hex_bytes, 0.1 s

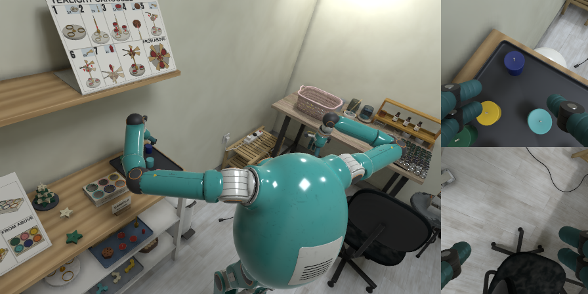R 620 810 1119, 4 99 16, 17 -16 97, 84, tips 0 -51 145, 12 50 146, -12 50 146. L -228 866 1108, 4 83 56, 99 5 -16, 62, tips 0 40 145, 12 -39 146, -12 -39 147. Base. Camera 1807, 11 60 79, 98 -17 0

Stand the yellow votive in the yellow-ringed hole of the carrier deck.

8008008008008008005758008008008008008008008008007B178485579276086F81E800800800800800800800800800800800800
